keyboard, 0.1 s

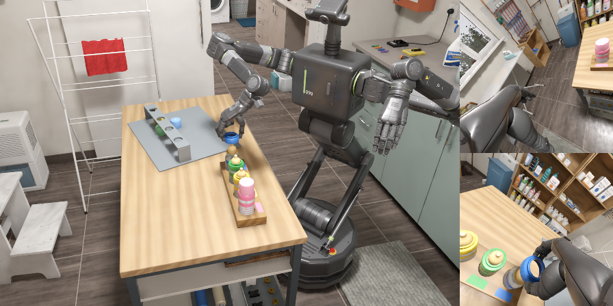R -7 763 1262, 0 100 -1, -99 0 -16, 50, tips 15 15 124, 24 80 125, 6 80 125, -10 42 56, -22 41 51. L 460 633 1010, 0 100 0, 49 0 87, 96, tips 15 12 123, 21 -106 124, 4 -106 125, -13 -107 122, -28 -104 102. Base. Camera 950, -1 55 83, 100 2 0

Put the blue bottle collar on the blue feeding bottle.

R> f4 w1 x15
